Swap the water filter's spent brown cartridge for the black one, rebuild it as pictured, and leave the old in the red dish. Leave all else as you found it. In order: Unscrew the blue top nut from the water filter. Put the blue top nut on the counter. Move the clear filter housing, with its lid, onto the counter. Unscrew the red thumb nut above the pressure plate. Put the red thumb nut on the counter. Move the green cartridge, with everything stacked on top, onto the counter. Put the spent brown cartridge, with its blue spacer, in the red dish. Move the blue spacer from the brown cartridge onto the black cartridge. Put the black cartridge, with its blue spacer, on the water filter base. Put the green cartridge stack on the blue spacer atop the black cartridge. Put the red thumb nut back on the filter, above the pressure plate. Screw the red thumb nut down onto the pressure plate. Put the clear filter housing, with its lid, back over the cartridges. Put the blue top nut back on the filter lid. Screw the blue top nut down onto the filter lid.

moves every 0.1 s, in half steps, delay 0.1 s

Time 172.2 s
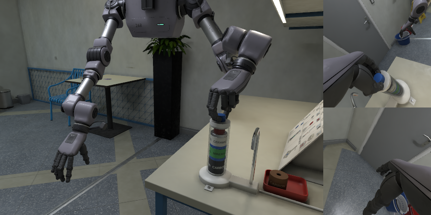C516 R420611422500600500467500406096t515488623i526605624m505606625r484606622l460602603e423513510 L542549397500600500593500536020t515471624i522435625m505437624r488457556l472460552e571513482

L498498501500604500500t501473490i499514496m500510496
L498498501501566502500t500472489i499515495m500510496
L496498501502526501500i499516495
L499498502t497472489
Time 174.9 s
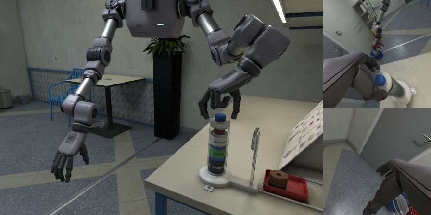C516 R420611422500600500467500406096t515488623i526605624m505606625r484606622l460602603e423513510 L541547397500600500600500491062t515492624i524415626m505415625r489460566l473462559e563507471

L479472512500460500500
L473474516500454500500
L472476518501454502500
L465472522501460502500
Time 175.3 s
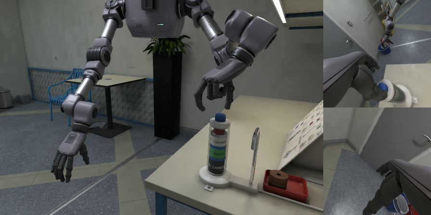C516 R420611422500600500467500406096t515488623i526605624m505606625r484606622l460602603e422512510 L536540400500600500598500521062t515492624i524415626m505415625r489460566l473462559e569513480

L461470524500468500500
L457470525500482500500
L457470525
L464472521
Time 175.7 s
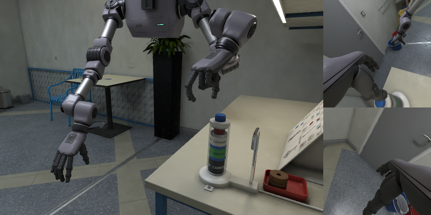C516 R420611422500600500467500406096t515488623i526605624m505606625r484606622l460602603e423513510 L527534405500600500592500539062t515492624i524415626m505415625r489460566l473462559e567517485

L473476516
L486486508
hold
hold
